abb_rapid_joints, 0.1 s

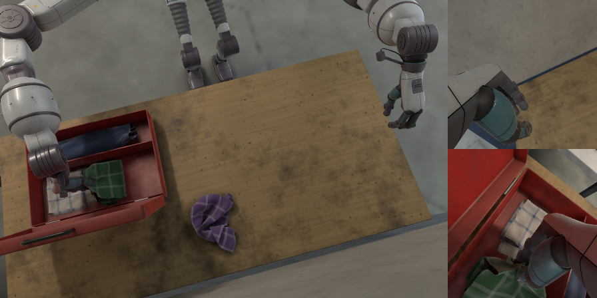R joints 147 64 -118 73 92 -86 100, 786 -623 867, 2 46 -89, -6 -89 -46, 0, tips 19 43 153, 31 59 154, 6 61 154. L joints 99 49 -32 83 59 -77 18, 922 425 992, 14 -14 -98, -99 1 -14, 23, tips 21 -36 153, 30 -79 155, 6 -79 155. Torso joints 279. Base. Camera 1165 -187 2020, -29 6 -96, 30 95 -4
T_ROB_R: MoveAbsJ [147.2,64.4,-118.0,73.0,91.6,-86.3,100.1], vmax, fine, tool0;
T_ROB_R: g_MoveTo 0.0;
T_ROB_R: Set_thumb [19.5,42.8,153.4];
T_ROB_R: Set_index [30.7,59.3,153.9];
T_ROB_R: Set_middle [5.7,60.9,154.2];
T_ROB_L: MoveAbsJ [99.4,49.2,-31.9,83.2,58.8,-77.2,18.2], vmax, fine, tool0;
T_ROB_L: g_MoveTo 22.7;
T_ROB_L: Set_thumb [21.3,-36.3,153.0];
T_ROB_L: Set_index [29.7,-79.5,154.5];
T_ROB_L: Set_middle [5.7,-79.4,154.8];
Set_torso [279.1];
Set_base [0.0,0.0,0.0];

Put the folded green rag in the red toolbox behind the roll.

T_ROB_R: MoveAbsJ [145.5,65.1,-117.2,70.5,92.3,-84.8,97.3], vmax, fine, tool0;
T_ROB_R: g_MoveTo 0.5;
T_ROB_R: Set_thumb [25.1,76.0,140.1];
T_ROB_R: Set_index [27.8,39.0,144.7];
T_ROB_R: Set_middle [6.8,50.9,148.9];
T_ROB_L: g_MoveTo 22.6;
T_ROB_L: Set_thumb [21.3,-36.4,153.0];
T_ROB_L: Set_index [29.8,-79.4,154.6];
T_ROB_L: Set_middle [5.7,-79.3,154.8];
